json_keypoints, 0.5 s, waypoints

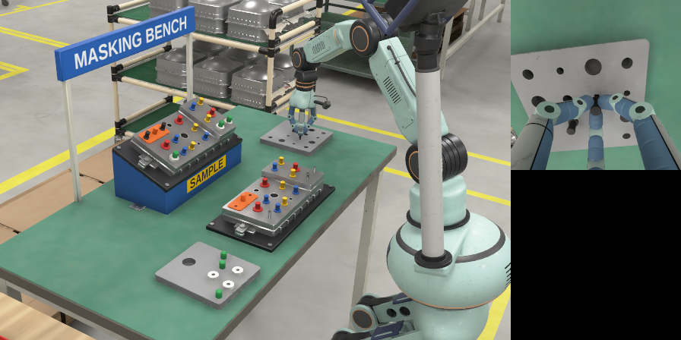R 476 -255 50, 0 1 -100, 60 80 0, 8, tips 0 -12 146, 10 6 146, -11 6 146. Base. Camera -379 1573 949, 43 -77 -46, -86 -51 4
{"arm": {"points": [476.7, -255.5, 170.3, 468.0, -266.1, 50.3, 484.7, -243.6, 50.3], "thumb": [0.0, -11.8, 146.3], "index": [10.4, 5.6, 146.4], "middle": [-10.8, 6.2, 146.2]}, "base": [0.0, 0.0, 0.000]}

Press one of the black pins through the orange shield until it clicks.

{"arm": {"points": [467.6, -206.3, 258.2, 462.0, -214.2, 138.2, 473.1, -197.5, 138.3], "thumb": [0.0, -4.9, 142.8], "index": [-1.2, -0.8, 140.7], "middle": [0.7, 0.5, 140.5]}, "base": [-0.1, 0.2, 0.000]}
